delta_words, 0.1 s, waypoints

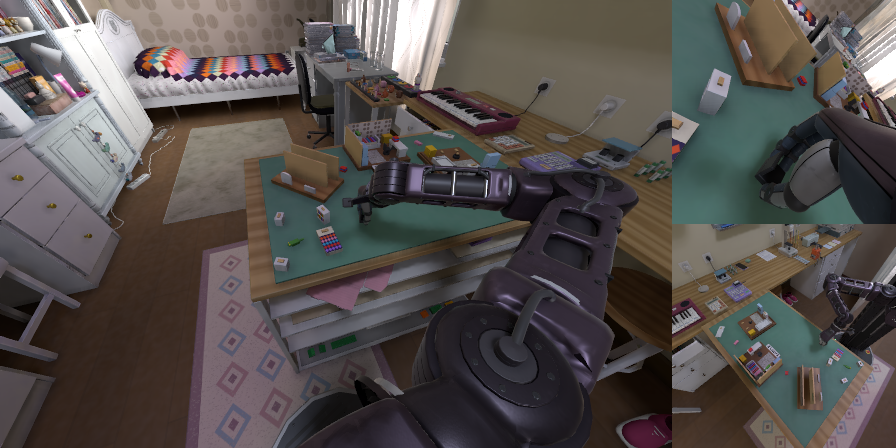R 74 411 430, 0 100 3, -13 -3 99, 20, tips 13 15 104, 20 49 105, 5 47 106, -8 34 52, -17 33 47. Base. Head -38 46. Camera 468, 0 72 69, 100 0 0

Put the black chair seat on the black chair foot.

R up 32 tipaway 0 close 15t501511498i499496498m499494497r500500498l500500497 B500500500 E501500
